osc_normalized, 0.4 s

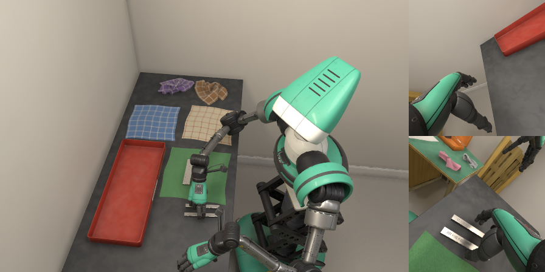R 439 30 886, 0 0 -100, 21 98 0, 73, tips 15 3 125, 24 91 126, 7 91 125, -10 41 66, -22 39 59. L 497 329 1034, 0 0 -100, -100 0 0, 96, tips 15 12 123, 21 -106 124, 4 -106 125, -13 -107 122, -28 -104 102. Base. Camera 551 836 2229, -10 -67 -74, -99 15 0

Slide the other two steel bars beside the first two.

[0.001, -0.004, -0.032, 0.000, 0.000, 0.000, -0.51, 0.000, 0.000, 0.000, 0.000, 0.000, 0.000, 0.000, 0.000, 0.000, 0.000, 0.000, 0.000, 0.000, 0.000, 0.000, 0.000, 0.000, 0.000, 0.000, 0.000, 0.000, -1.00, 0.000, 0.000, 0.000, 0.000, 0.000, 0.000, 0.000, 0.000, 0.000, 0.000, 0.000, 0.000, 0.000, 0.000, 0.000, 0.000, 0.000, 0.000]
